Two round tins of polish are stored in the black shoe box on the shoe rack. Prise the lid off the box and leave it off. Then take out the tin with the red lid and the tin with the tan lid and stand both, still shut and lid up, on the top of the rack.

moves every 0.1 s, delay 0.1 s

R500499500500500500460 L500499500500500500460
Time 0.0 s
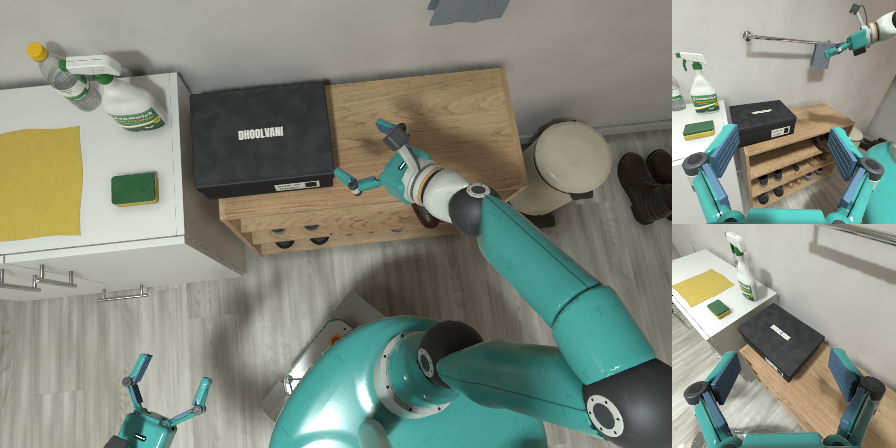C578 R508689320434550557563496577096e573625230 L436703233534507594594495466096e438636150

R498502500501498498460 L500505505500501501460
R495507501502496494460 L499515514499503502460
R491512503504494490461 L497526524499504503460
R488516504506492487500 L497534532499505504460
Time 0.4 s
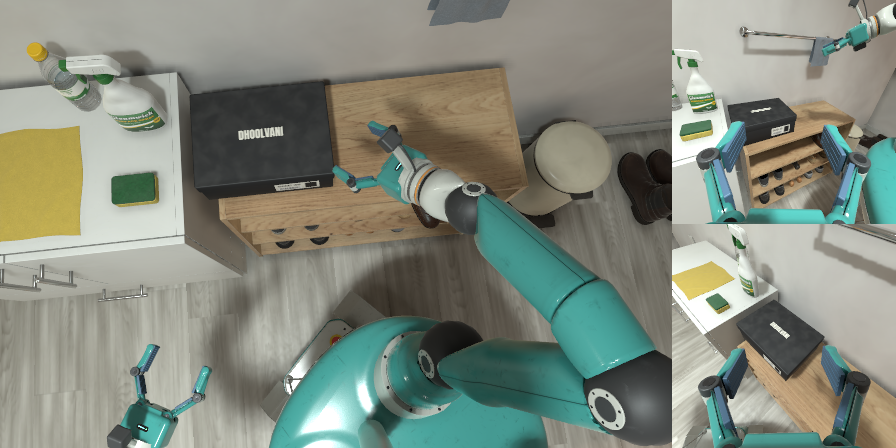C578 R507692321435552555560491580077e573625232 L435707237537508593593497464078e435638153

R487519503506490485500 L497539535499505504460
R488519502506490485500 L497539535500505504460
R488518502506490485500 L498539534500504505460
R488518502507490485500 L499540534500503505472
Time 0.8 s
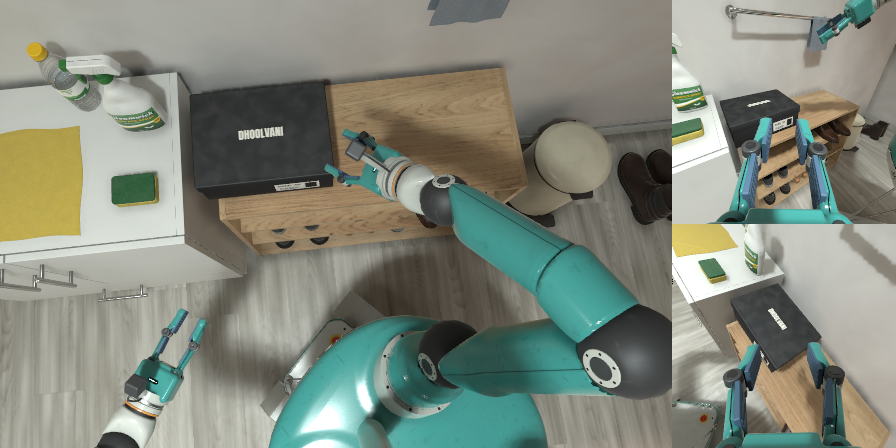C578 R501700322440561551544471585054e573625243 L434724252544511589590502456020e421651168

R490516502506491487500 L499537532500503504500
R492513502505492489500 L499532528499502503500
R493512501505493490500 L500528524499501503500
R493513500505492488500 L501530526500501503500
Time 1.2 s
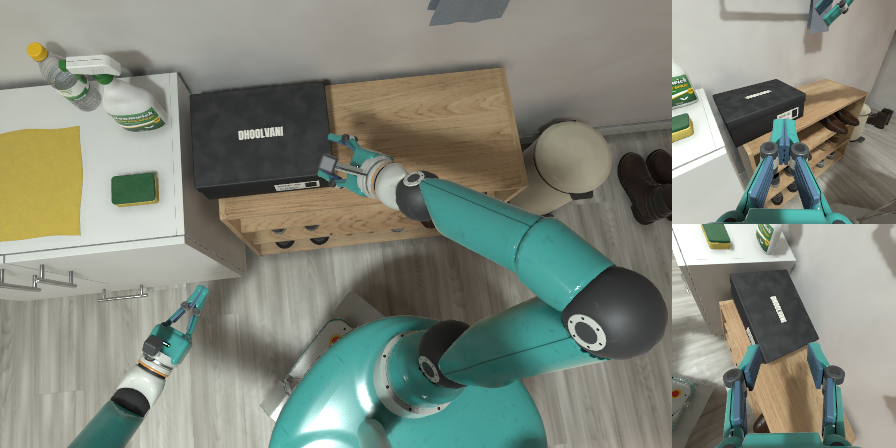C578 R497708323446568549525457587054e570625252 L434740266547514587588507452000e414666183

R491515501505491486500 L501535531500501503500
R490516502505490485500 L501539534500501503500
R490516501506490485500 L502539535
R492516500506490486500 L504538536499500502500
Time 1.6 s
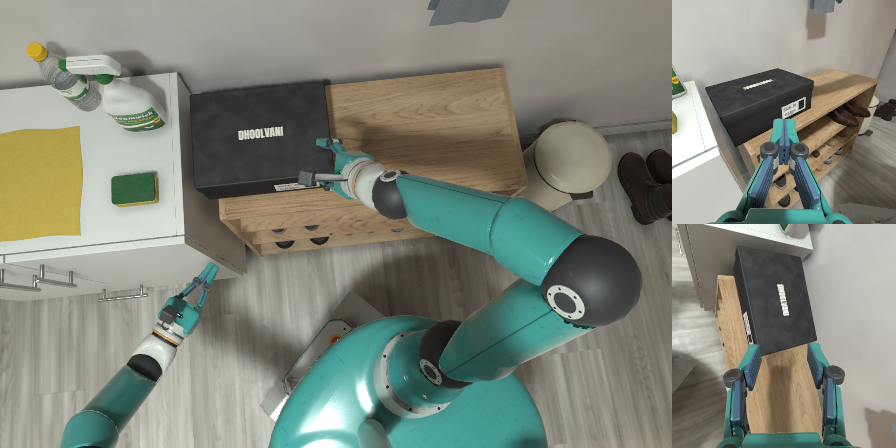C578 R493715324453574548503447585054e565626260 L434756279548515586586510450000e413680195

R492515500506490486500 L505538536499500502500
R492515501506489485500 L507537537500500502500
R492515501506489485500 L509536538
R493514500506490485500 L512532539
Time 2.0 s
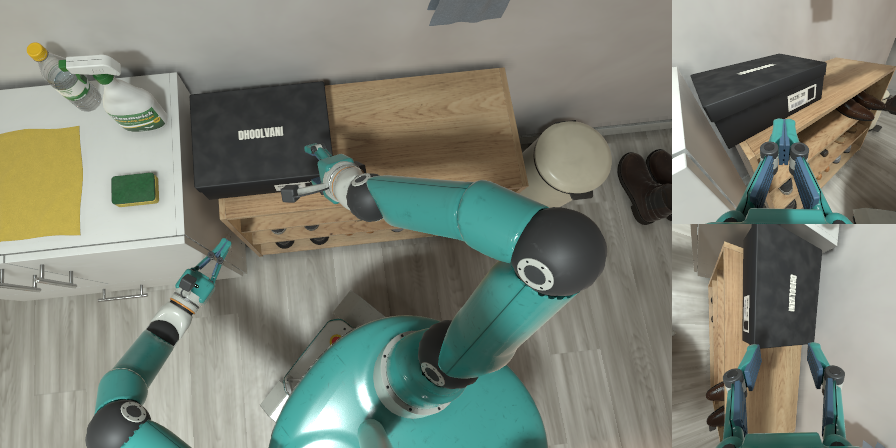C578 R489722324463579549478442578054e558627268 L437773295549517585585512449000e417699209

R494514500506490486500 L515529540
R494514500506490486500 L518524540
R494513500506490485500 L520518540
R494512500506490485500 L518510534
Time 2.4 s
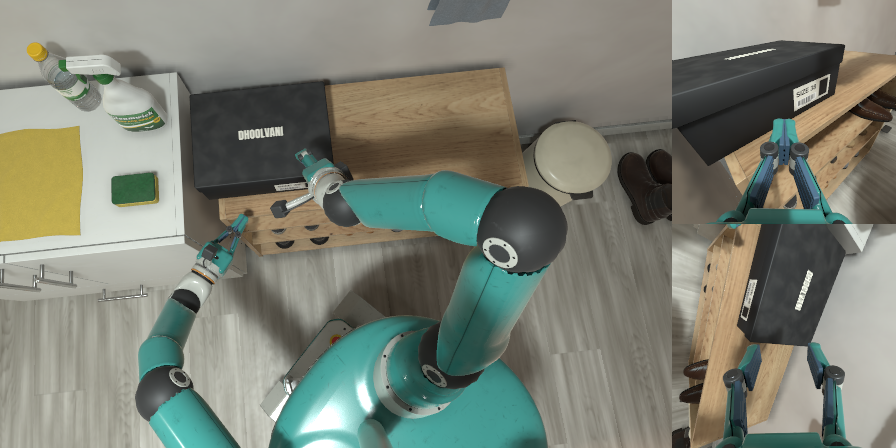C578 R486729324473582551454443568054e549629274 L444785313549517585585512449000e427716220

R494512500506490485500 L513504524
R494512500506490485500 L507501514
R494512499505490485500
R495511499505489485500
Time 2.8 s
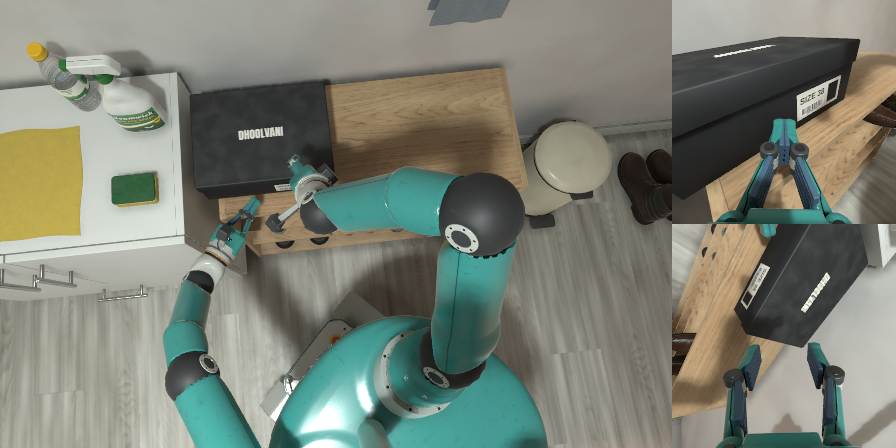C578 R483735324484582555432451554054e540632279 L449788322549517586585512449000e436725226

R495510500505489486500
R495510500506490486500
R494510499506490485500
R494509499505490485500
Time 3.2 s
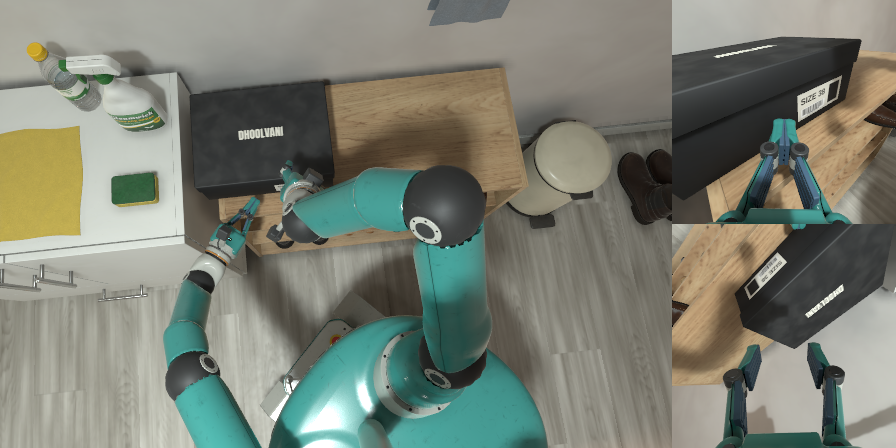C578 R481740325493580560415464539054e530636283 L449788322548517586585512449000e436724226

R494508500505490485500
R495508500505490485500
R494508500505490485500
R494508500505490485500
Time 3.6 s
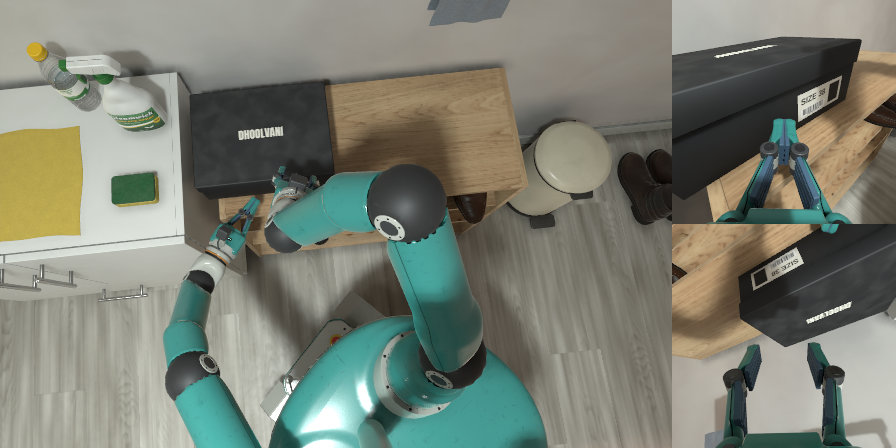C578 R478744325501576565404482523054e520640284 L449788322548517586585512450000e436724226

R494508500505490485500
R494508500505490485500
R494508500504490485500
R494509500504490484500
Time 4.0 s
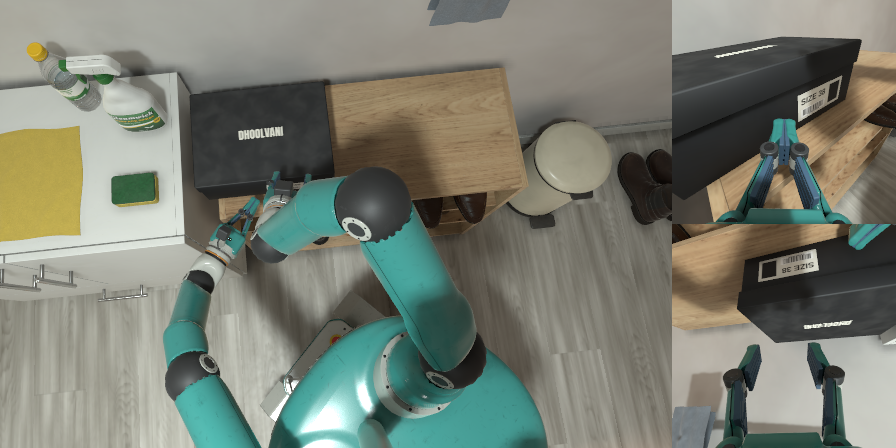C578 R475748325508570571400504507054e511646285 L449788322548517586585512450000e436724226

R494509500505490484500
R493508500505490485500
R493508501504490485500
R494509501504490485500
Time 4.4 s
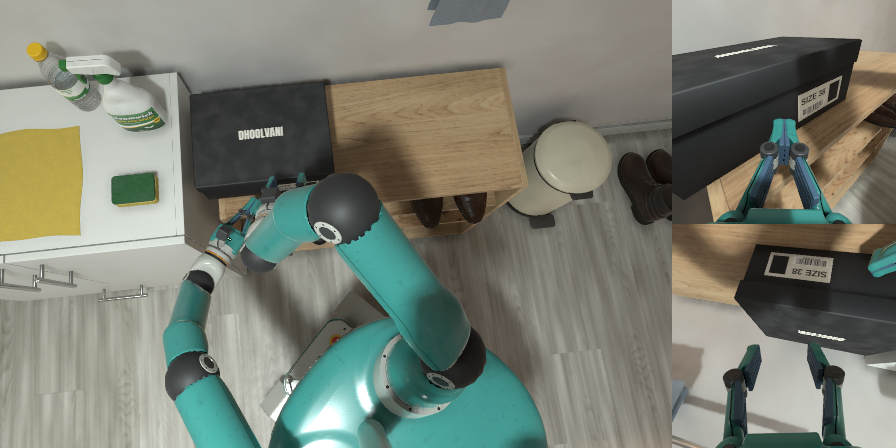C578 R472752325513563577404527493054e502653286 L449788322548517586585512450000e436724226

R494509500505490485500
R494509500505490485500
R494509500505490485500
R494509500505490485500
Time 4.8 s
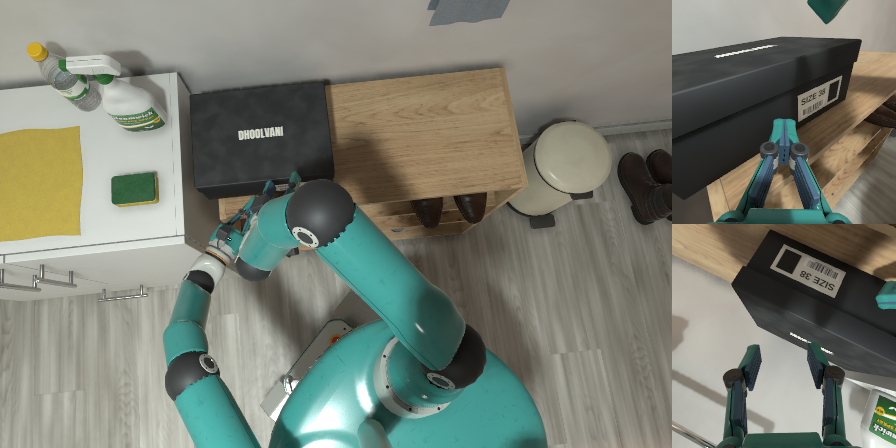C578 R470757326514554583415549482054e494660286 L449788322548517586585512450000e436724226

R494508499505490485500
R494508500505490485500
R494509500506489485500
R494509500505489485500
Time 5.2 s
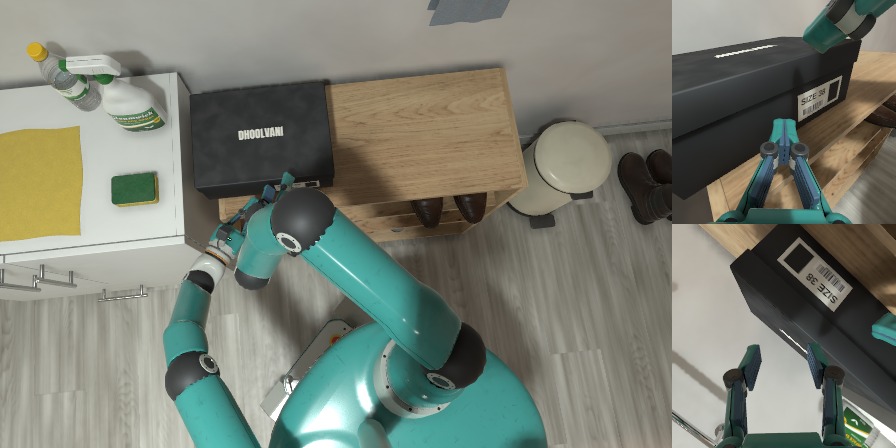C578 R467761326513545589432569475054e488669286 L449788322548517586585512450000e436724226

R494508500505489485500
R494508501505489486500
R494509500505489486500
R494509500505490485500
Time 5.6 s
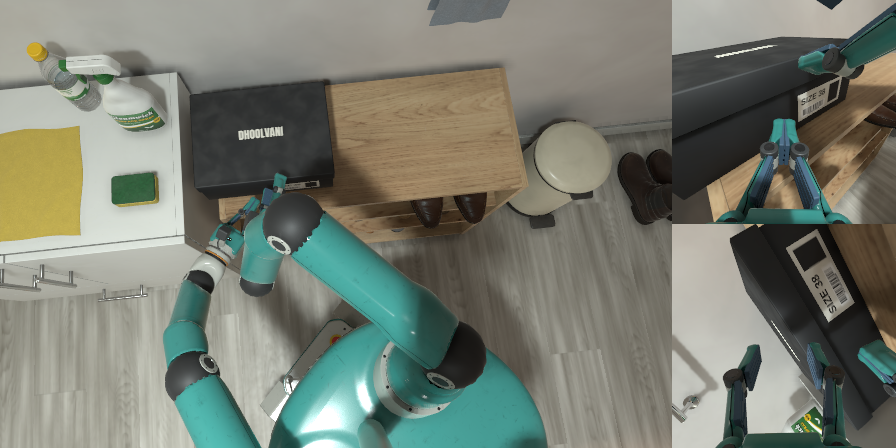C578 R464766326506536593454584471054e484677286 L449788322548517586585512450000e436724226

R494509500505490485500
R493509501505489485500
R493509501505489486500
R493509501505489486500
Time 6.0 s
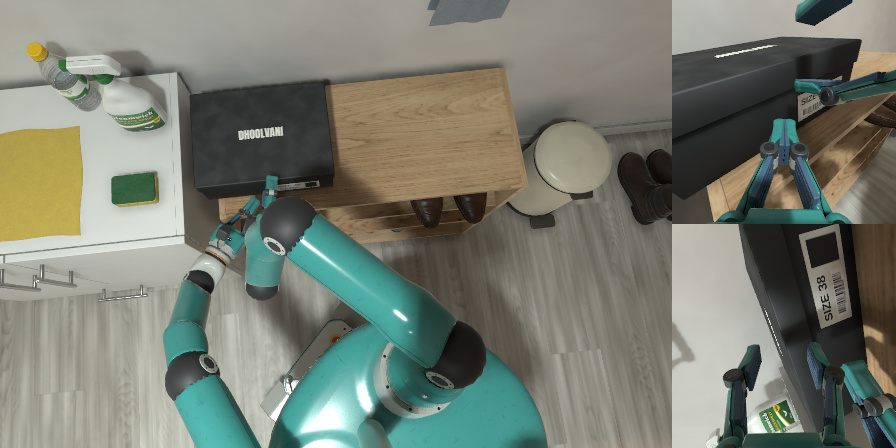C578 R461770327499528596479594472054e481685287 L449788322548517586585512450000e436724226

R494509501505490486500
R495507501504492489500
R496505500503494492500
R498502500
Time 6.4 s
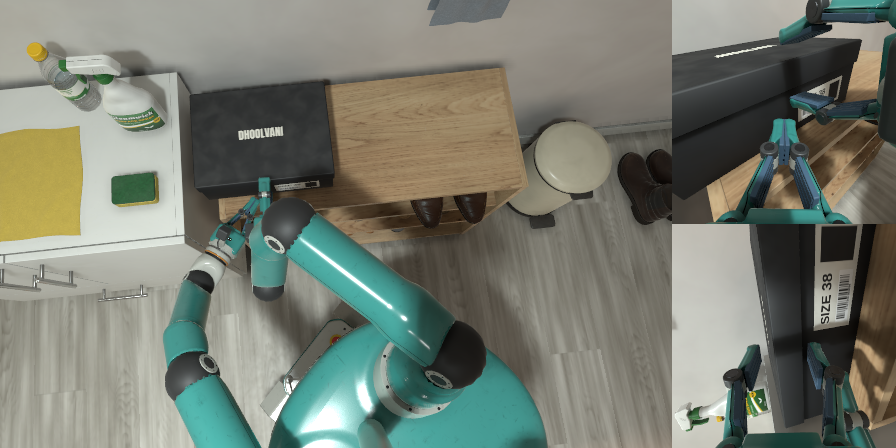C578 R458774327491523597500597477054e481693288 L449788322548517586585512450000e436724226

hold
R501498499500499500500
R501498499
R500499500500500500500
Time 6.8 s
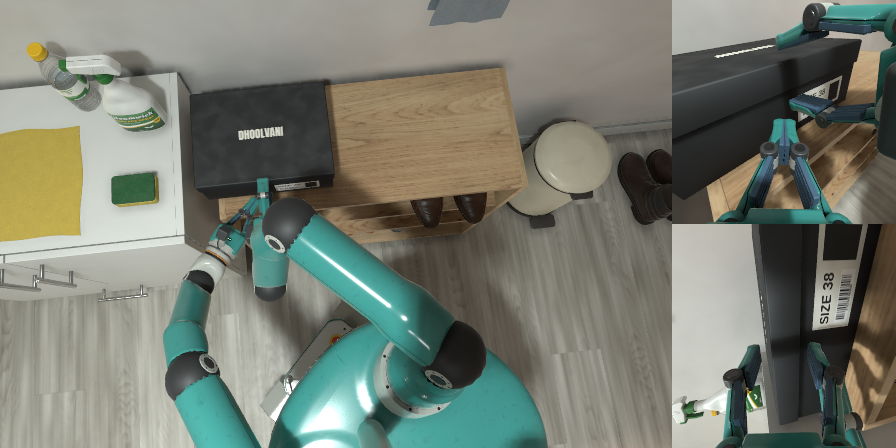C578 R458775327489522597503598478054e481694289 L449788322548517586585512450000e436724226

R500499500
hold
hold
hold
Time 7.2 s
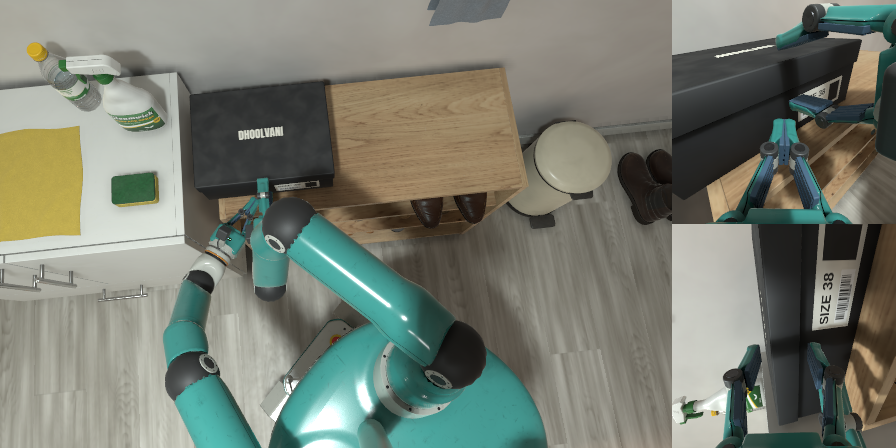C578 R458775327489522597503598478054e481694289 L449788322548517586585512450000e436724226

R501497499 L501497499
hold
hold
R500498500 L500498500
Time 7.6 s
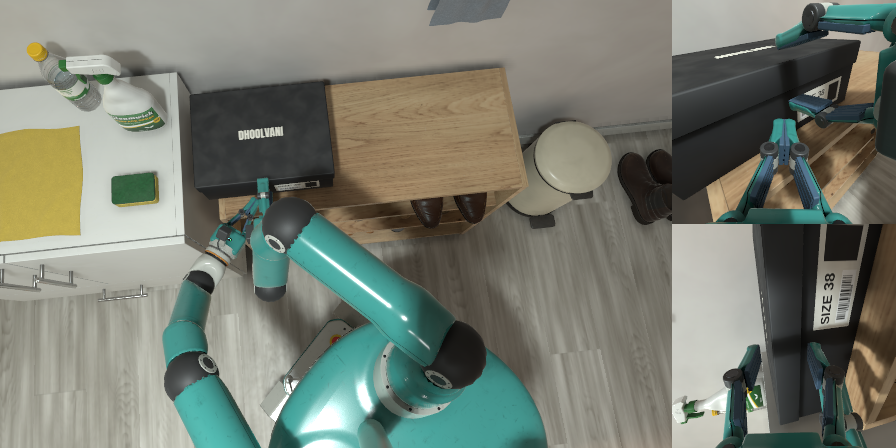C578 R458775327489522597503598478054e481694289 L449787322548517586585512450000e436724226

hold
R500499501
R501501505 L502500500
R501502508
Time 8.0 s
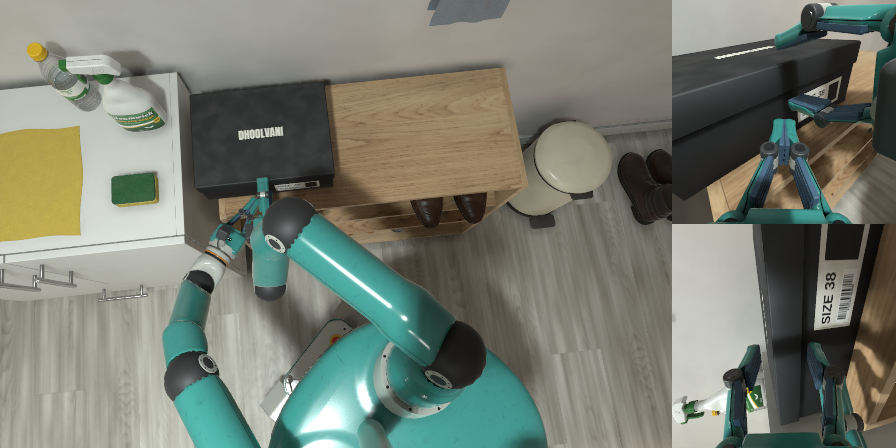C578 R458775327489522597503598478054e481694289 L449787322548517586585512450000e436724226

R501502509 L502500500
R501501508
R500500504
hold
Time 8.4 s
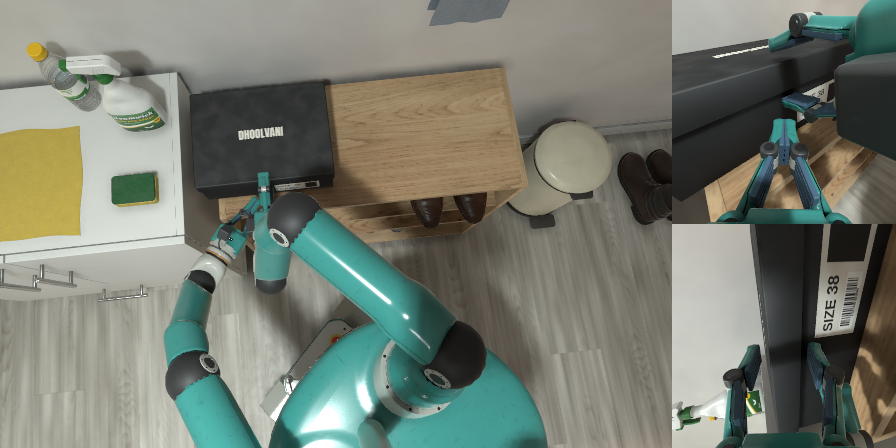C578 R458776331489522597503598478054e483695291 L449788322548517586585512450000e436724226

hold
R501499499500500500460 L501499500
R501499500500500500460 L502499502
R501498500500500500460 L503499505
